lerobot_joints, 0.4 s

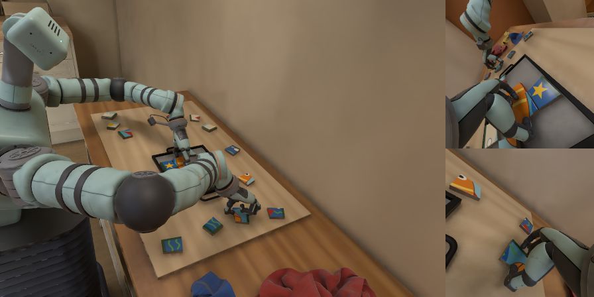R joints 114 86 -108 111 79 -71 109, 590 -350 18, 0 0 -100, 89 -46 0, 24, tips 14 14 91, 13 64 91, 5 37 56. L joints 91 37 -60 92 110 -74 7, 527 -58 28, -3 -1 -100, -11 99 -1, 26, tips 13 -13 91, 14 -64 92, 6 -38 53. Torso joints 123. Base. Camera 194 -817 627, 46 70 -54, 86 -49 10
{"right_j1.pos": 114.2, "right_j2.pos": 86.1, "right_j3.pos": -108.0, "right_j4.pos": 111.0, "right_j5.pos": 79.4, "right_j6.pos": -71.0, "right_j7.pos": 109.2, "right_grip.pos": 29, "right_thumb_x.pos": 13.6, "right_thumb_y.pos": 13.9, "right_thumb_z.pos": 90.7, "right_index_x.pos": 13.4, "right_index_y.pos": 63.7, "right_index_z.pos": 91.5, "right_middle_x.pos": 5.1, "right_middle_y.pos": 36.5, "right_middle_z.pos": 55.9, "left_j1.pos": 90.8, "left_j2.pos": 36.6, "left_j3.pos": -59.6, "left_j4.pos": 91.8, "left_j5.pos": 110.4, "left_j6.pos": -73.9, "left_j7.pos": 7.4, "left_grip.pos": 32, "left_thumb_x.pos": 13.3, "left_thumb_y.pos": -12.7, "left_thumb_z.pos": 91.2, "left_index_x.pos": 13.7, "left_index_y.pos": -64.5, "left_index_z.pos": 91.8, "left_middle_x.pos": 5.5, "left_middle_y.pos": -37.7, "left_middle_z.pos": 52.5, "t1.pos": 122.9, "forward.pos": 0.0, "left.pos": 0.0, "turn_left.pos": 0.0}

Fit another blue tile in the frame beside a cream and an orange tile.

{"right_j1.pos": 114.1, "right_j2.pos": 86.1, "right_j3.pos": -108.0, "right_j4.pos": 111.0, "right_j5.pos": 79.3, "right_j6.pos": -70.9, "right_j7.pos": 109.2, "right_grip.pos": 11, "right_thumb_x.pos": 13.5, "right_thumb_y.pos": 20.0, "right_thumb_z.pos": 89.5, "right_index_x.pos": 14.4, "right_index_y.pos": 56.9, "right_index_z.pos": 89.3, "right_middle_x.pos": 5.1, "right_middle_y.pos": 36.5, "right_middle_z.pos": 54.0, "left_j1.pos": 90.9, "left_j2.pos": 36.6, "left_j3.pos": -59.6, "left_j4.pos": 91.8, "left_j5.pos": 110.4, "left_j6.pos": -73.9, "left_j7.pos": 7.5, "left_grip.pos": 36, "left_thumb_x.pos": 12.3, "left_thumb_y.pos": -10.7, "left_thumb_z.pos": 91.2, "left_index_x.pos": 13.7, "left_index_y.pos": -66.5, "left_index_z.pos": 91.8, "left_middle_x.pos": 5.5, "left_middle_y.pos": -36.7, "left_middle_z.pos": 56.5, "t1.pos": 122.9, "forward.pos": 0.0, "left.pos": 0.0, "turn_left.pos": 0.0}
